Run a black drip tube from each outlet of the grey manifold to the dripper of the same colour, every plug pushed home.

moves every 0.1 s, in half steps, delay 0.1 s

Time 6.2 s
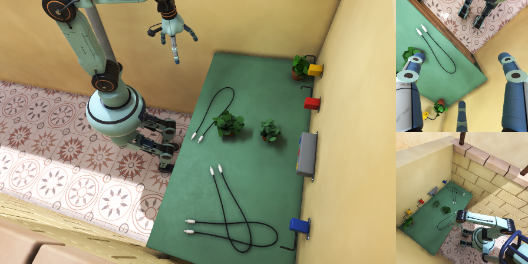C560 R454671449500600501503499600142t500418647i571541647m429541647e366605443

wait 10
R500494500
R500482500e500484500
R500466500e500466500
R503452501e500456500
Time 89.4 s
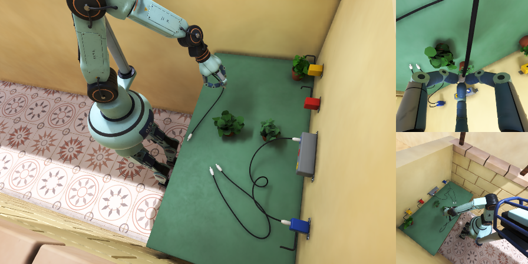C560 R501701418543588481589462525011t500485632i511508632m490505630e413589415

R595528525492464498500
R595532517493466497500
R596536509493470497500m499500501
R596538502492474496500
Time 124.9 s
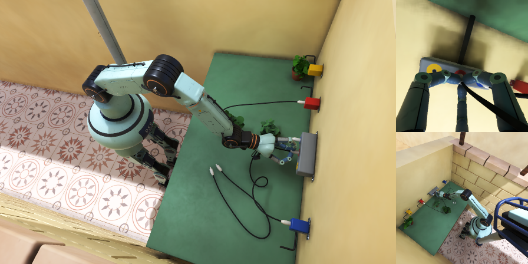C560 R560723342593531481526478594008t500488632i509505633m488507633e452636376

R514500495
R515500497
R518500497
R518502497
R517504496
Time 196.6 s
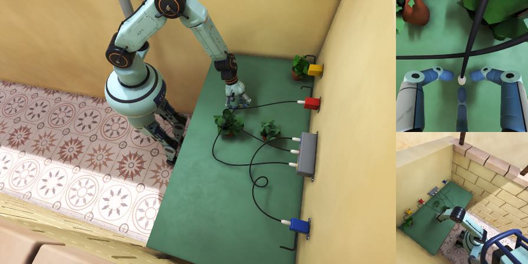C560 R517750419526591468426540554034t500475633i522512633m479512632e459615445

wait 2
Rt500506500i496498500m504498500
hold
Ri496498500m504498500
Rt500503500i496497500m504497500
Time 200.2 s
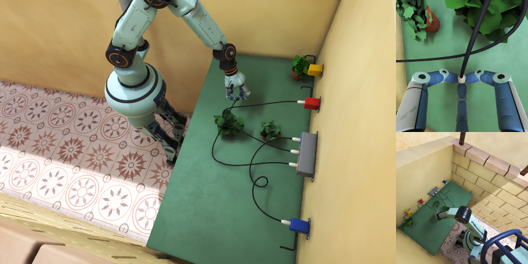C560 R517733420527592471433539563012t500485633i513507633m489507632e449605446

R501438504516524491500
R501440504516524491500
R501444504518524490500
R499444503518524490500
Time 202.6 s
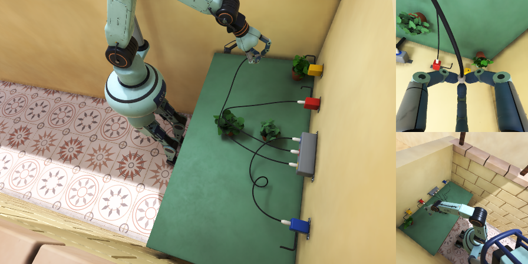C560 R539682433551586498539479590012t500485633i513506632m489506632e429590449

R554516521516524489500
R556522522516526489500
R559532518516526489500
R557544516515524490500
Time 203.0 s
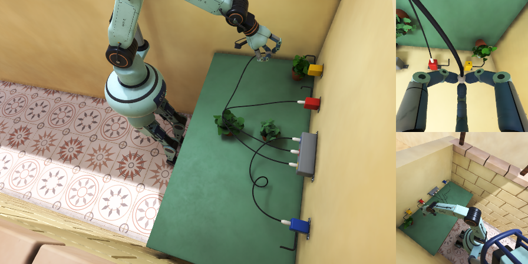C560 R552686438558582498554463575012t500485633i513506632m489506632e440597450

R556556510512516492500
R553566507508510494500
R547572504
R540576502
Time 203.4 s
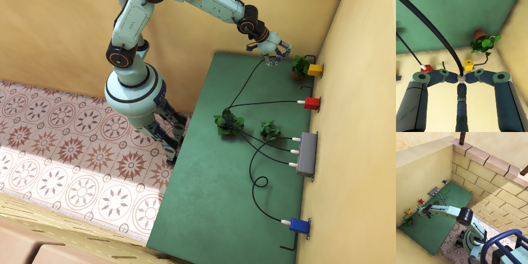C560 R563697440561579498560456566012t500485633i513506632m489506632e449604450

R538580498
R534580496
R529574497
R525566497
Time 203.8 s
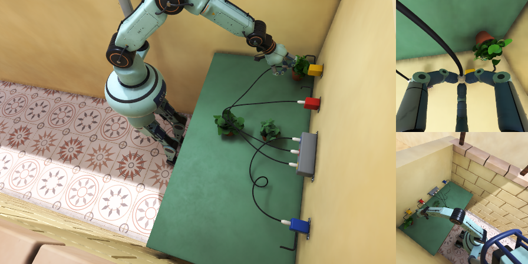C560 R571714440561579498561455566012t500485633i513506632m489506632e460616449

R522556500
R518548497
R513536498
R509526499
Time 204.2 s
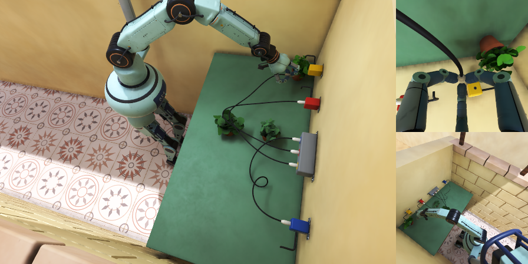C560 R576727440561579498560455566012t500485633i513506632m489506632e467626448

R504514499m504496496
hold
R500500500500502500500
hold
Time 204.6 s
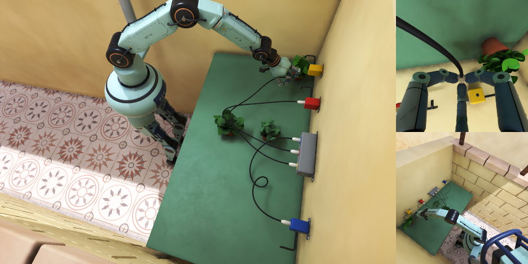C560 R578730439561579498560455566012t500485633i513506632m489506632e469629448

hold
hold
R511492509499500496500t500507496i492494494m507494494
R521484517499500491500t500509494i490492492m509492492
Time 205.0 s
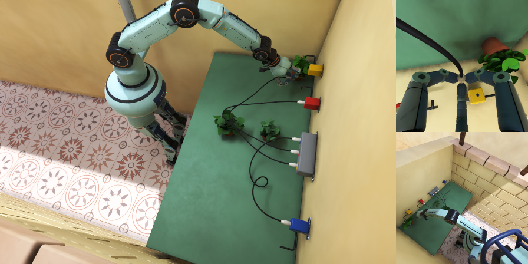C560 R578730440561579497561455565012t500485633i513506632m489506632e469629449

R532478522501500487500
R538478523501502484500
R537480518500502483500m509493492
R532484514500502483500
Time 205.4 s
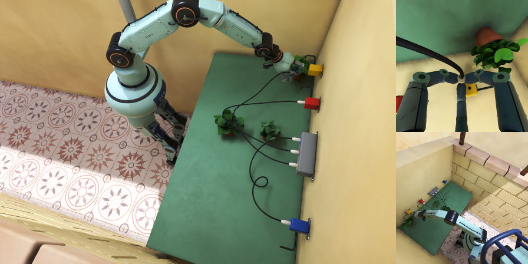C560 R584726444568574497557450565011t500485632i512506632m489505632e470630450

R526490506503502486500
R522494500502502492500
R517498496501502494500
R512500496
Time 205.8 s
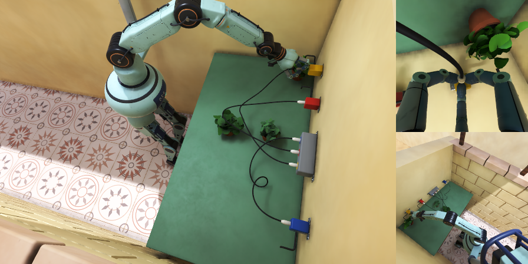C560 R590723445574567497553444564011t500485632i512506632m489505632e471632451

R511500498
R508500497
R506500498
R504498499
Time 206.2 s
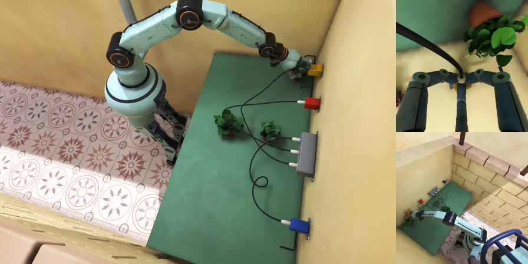C560 R593723445575566496553443563011t500485632i512506632m489505632e472634451

R503500498
hold
R503500498
hold
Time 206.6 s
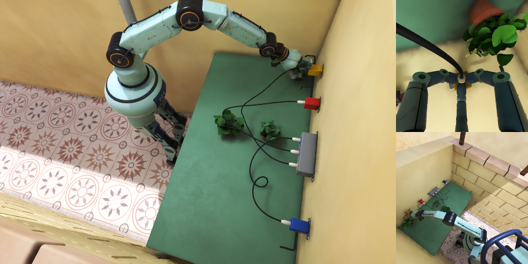C560 R593723445575566496553443564011t500485632i512506632m489505632e472635451

R506500498
R507498500
hold
R507498500
R506496498
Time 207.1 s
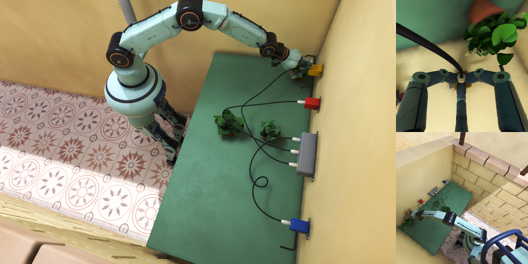C560 R593723445575566496553443563011t500485632i513505632m490504632e472635451

R507496495
R507498495
R505500494
R507500495
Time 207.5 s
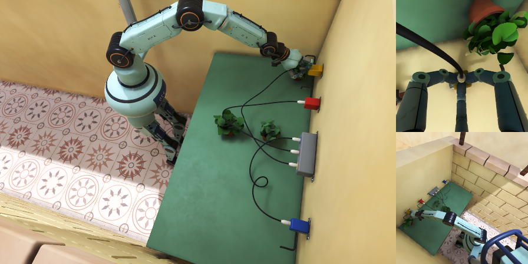C560 R594723444575566496553443563010t500485632i513506632m491504631e472635451

R506500498
R507502500
hold
hold
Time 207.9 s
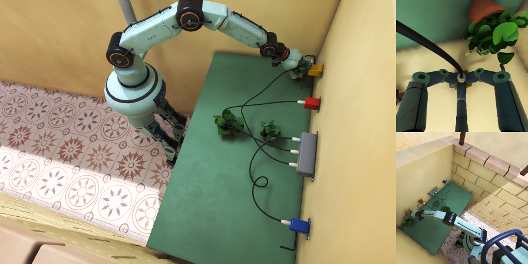C560 R594723444575566496552443563010t500485632i513506632m491504631e472636451

Rt500508496m506495494
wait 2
R506500498499500496500t500510494i488491490m508494492
R506500498498500489500i487491490
R506500501497500485500
R506500501497500485500
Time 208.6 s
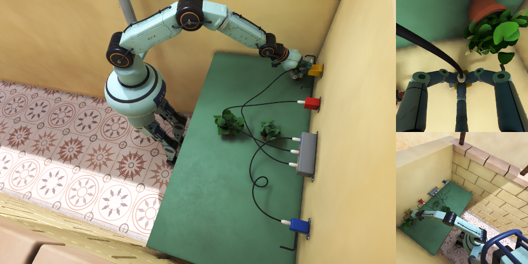C560 R594723444579562496549441564010t500485632i513505631m491504631e472635451

R504498499497500485500
R506498498496500483500
R506496498497500485500
R506494501498500489500
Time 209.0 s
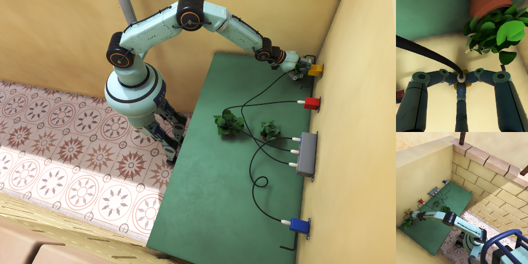C560 R594723444584554494544438566010t500485632i513505631m491504631e472636451

R507494500498500494500
hold
hold
hold
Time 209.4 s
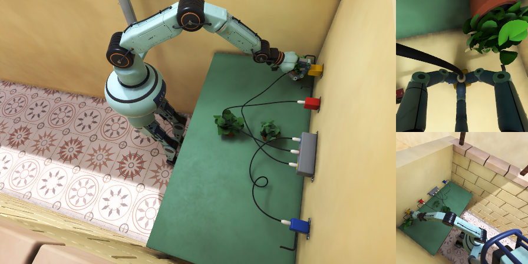C560 R594723444586550494541437566010t500485632i513505631m491503631e473636452

Rt501511494m508496493
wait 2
Rt501509495i489492492m505497495
Rt501508496i490493494m504498497
R506494498500500500500i491494494m503499497
R506494498501500504500t501507497i492494495m502499498
Ri493494495m502500498
Rt500506497i493494496m501500498
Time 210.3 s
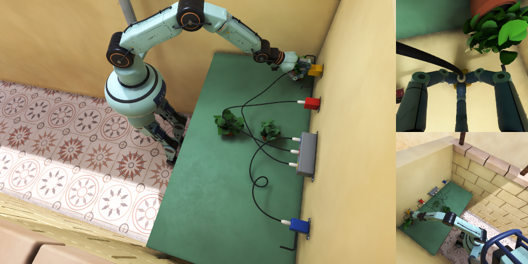C560 R595723444585552494542438566010t500485632i513505631m491503631e472636451

hold
hold
Ri494495496m501500499
Ri493496496m503499498
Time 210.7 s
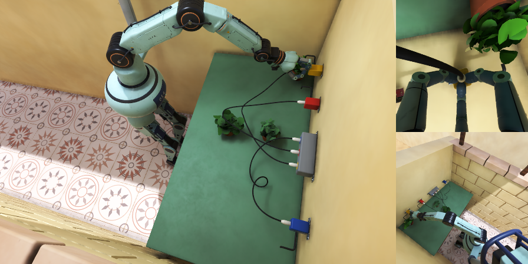C560 R595723444585552494542438566010t500485632i513505632m492504629e472636451

hold
Ri494495496m501500500
hold
Rt500504498i495496497
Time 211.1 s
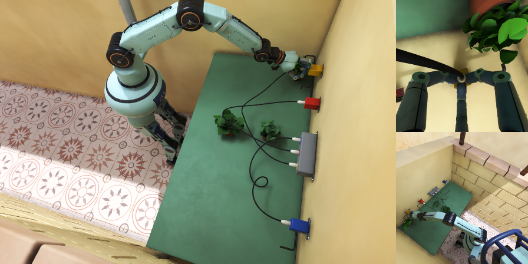C560 R595722444585552494542438566009t500485632i513506632m493504629e472636451

Rt500501499i498498499
Rt500499500i501501500m499501500
Rt500497500i503502500m497502500
Rt500495500i504503500m495503500
Rt500486501i512507500m485508502
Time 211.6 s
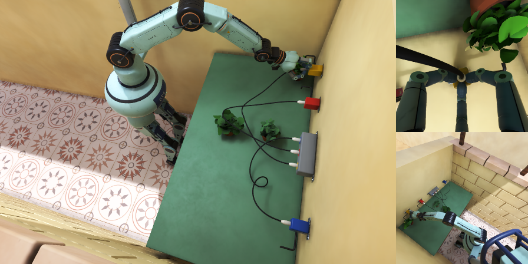C560 R595722444585552494542438566015t500481632i515508632m491505629e473636451

Rt500488501i510506500m484510503
Rt500494500m483510504
R500498500m485509504
R494502502m492505503
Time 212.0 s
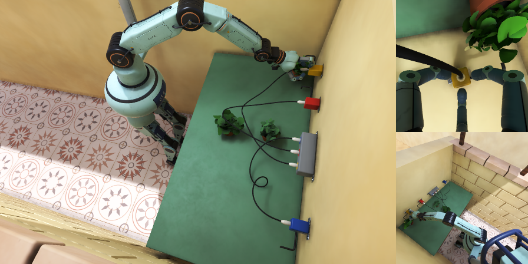C560 R595722444586551494542438566041t500470633i525513632m476514631e472636452

R486500505i500501501m501500501
R478502508m504498500
R474506508
R477506506
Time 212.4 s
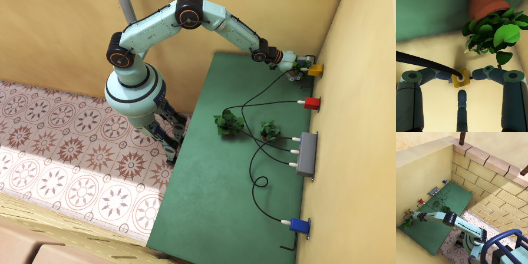C560 R591723445585552494542438566043t500471633i525514633m474516633e472634452

R485504506m501499500
R492504503
hold
hold
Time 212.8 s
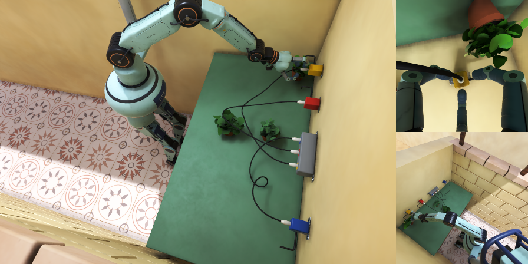C560 R589724446585552494542438566042t500471633i525514633m475515633e471632452

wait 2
R503502501492502488500t500506500i495497500m504497500
R506504501481504476500
R506504501475508474500i495497500m505498500
R504502499473510475500t500503500i495497500m505498500
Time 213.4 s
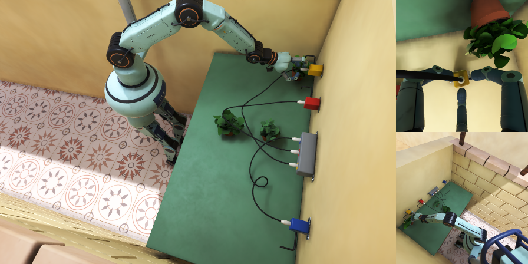C560 R589724446590541488537440571033t500476633i521512633m478512633e472635455

R502504499472512478500i495497500m505498500
R502504499475514481500t500503500i495497500m504497500
R502502499484510487500t500504500i495497500m504497500
Rt500504500i495497500m504497500
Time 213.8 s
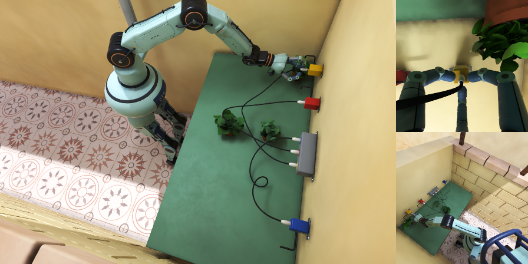C560 R590724445593524474535449578023t500479633i516509633m483510633e475642459

Rt500504500i495497500m505497500
Rt500504500i495497500m505498500
Rt500505500i495497500m505497500
Rt500505500i497499500m502499500
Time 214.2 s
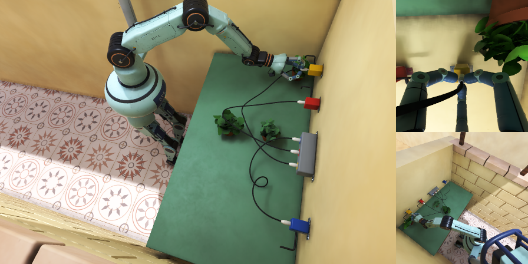C560 R590724445594523473535449579012t500484633i511506633m488507633e475642459

Rt500505499i500500499m500500499
Rt500503497i493497495m506497495
Rt500509493i485491487m515491488
Rt500511491i482489484m519489485
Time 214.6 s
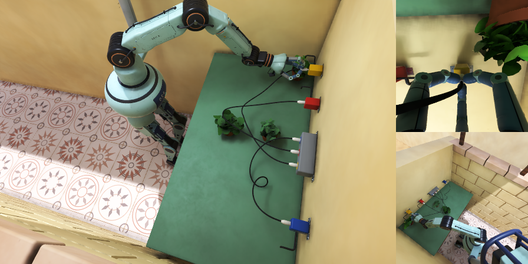C560 R590724445594523473535449578009t500488633i510505633m488507633e475642459

R500500500502500503500
R500498500505502511500
R503496501504502512500i482491484
R507498500501502509500t500512491i481490484
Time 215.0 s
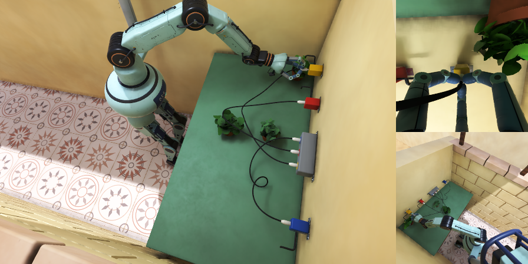C560 R590724445593526473537449577008t500487633i509505633m488506633e475641459

R511500498t500513490i480489483m520489484
R515502497t500515489i479488481m522488482
R515504494500500500500t500516487i477487478m523487479
R515504494t500517486i476487476m524487478
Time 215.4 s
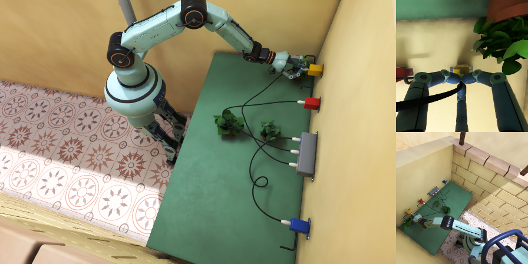C560 R591723445591530472540450577008t500487633i509504633m488506633e474640459

R514504493
R513502491m524487479
R512502492
R511500495
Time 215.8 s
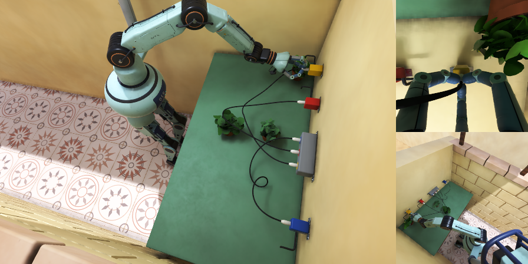C560 R592723445591529472540450577008t500487633i510504633m489506632e475641459

R512500496
R514502495
hold
hold
R511504495
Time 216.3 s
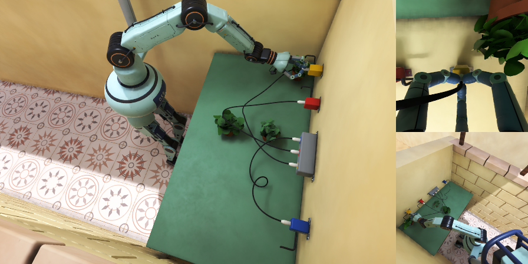C560 R592723445591530472540450577008t500487633i510504633m488506632e475641459

R503502498
R501502497
R501502497
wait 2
R501502497t500509494i486493490m513493491
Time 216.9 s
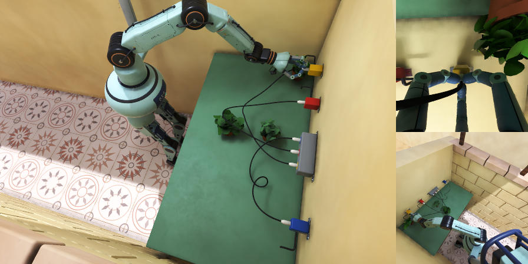C560 R592723445591529472540450577008t500487633i510504633m489506633e475641459

R497502499t500499500i499500500m501500500
R491500501502498503500t500498500i502501500m498501500
R485496503506496508500t500495500i504502500m496502500
R482490503513494515500t500490500i512506499m491505499
R483486504519492521500t500491500i511507499
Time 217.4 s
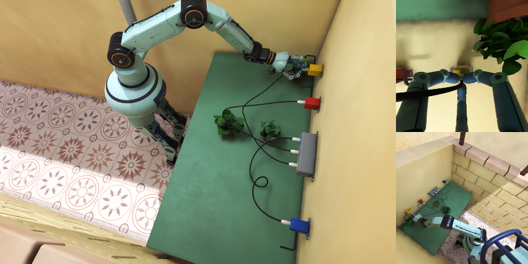C560 R590723445591532474540449576012t500485633i511505634m487507633e474638459

R486484505523492523500m494504500
R489482502524492525500i503503500
R490480500523492526500m499501500
R491476501521492527500
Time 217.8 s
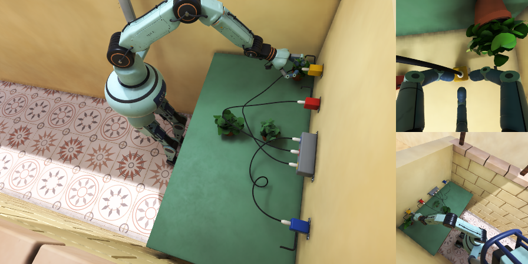C560 R587720446586550486544444570032t500476633i521512633m479512633e469629455

R491472501520494530500
R493470500519496528500
R494466502517496527500
R494464502513496525500
